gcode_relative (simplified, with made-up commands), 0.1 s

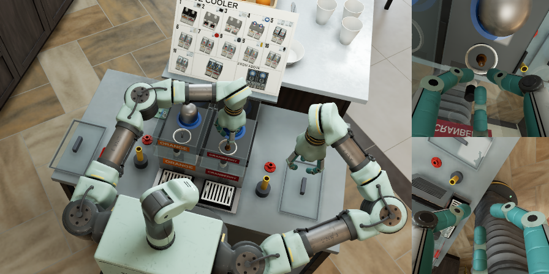R 393 -328 406, 0 0 -100, -100 0 0, 31, tips 0 -23 147, 20 12 147, -21 12 147. L 507 -82 296, 0 0 -100, 75 -66 0, 21, tips 0 19 147, 16 -9 147, -16 -9 147. Base. Camera -300 -156 1512, 54 10 -84, 25 -97 4

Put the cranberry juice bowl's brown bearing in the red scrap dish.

T1 G91 G1 X0.0 Y0.0 Z0.0 A0.0 B0.0 C0.0 S30.9
T2 G91 G1 X0.5 Y-0.9 Z-7.4 A0.0 B0.0 C0.0 S23.6
T2 M100 (thumb) 0.0 2.8 0.0
T2 M100 (index) 2.7 -1.6 -0.1
T2 M100 (middle) -2.0 -0.9 0.0
